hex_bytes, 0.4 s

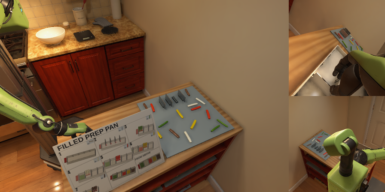R -314 748 463, 15 98 -11, 83 -7 55, 23, tips 15 28 124, 23 66 125, 7 66 125, -10 40 66. Base. Camera 830, -1 69 72, 100 1 0

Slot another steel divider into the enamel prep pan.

8F88447CE88083C837C27800800800800800800800800800800800800800800800
